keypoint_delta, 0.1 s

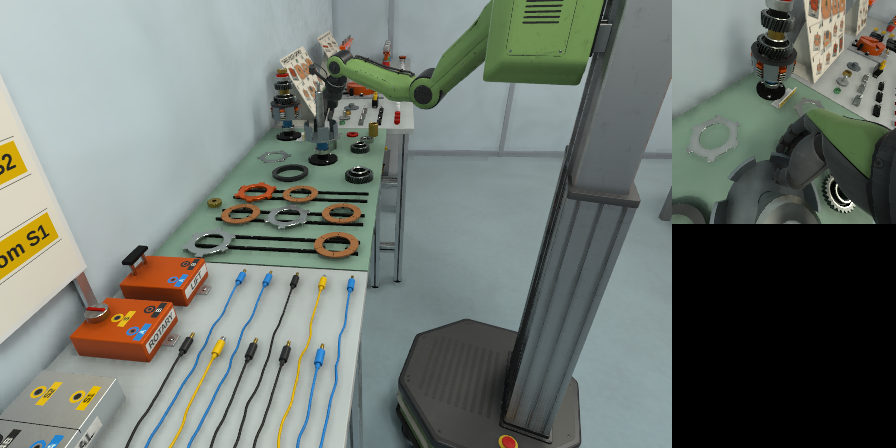R -72 403 1327, -27 92 -30, -11 28 95, 22, tips 15 28 124, 24 65 125, 6 65 125, -10 40 66. Base. Camera 1303, -2 51 86, 100 4 0

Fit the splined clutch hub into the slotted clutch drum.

R500495500501499495500502504i500500500m500500500r500500500 B500500500
